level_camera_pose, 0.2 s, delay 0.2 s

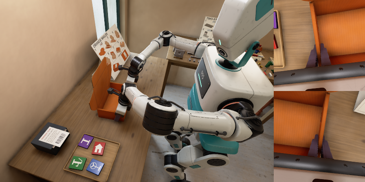R -37 730 723, -25 97 5, 17 -1 99, 9. L -77 727 491, -26 97 3, 17 2 98, 9. Base. Camera 1547, 4 71 71, 100 -6 0
R491682431475597505517499599009 L481682373474597503517502598009 B500500500

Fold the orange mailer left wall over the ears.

R491683431475596509517495598000 L481682372474596499516506598000 B544502523
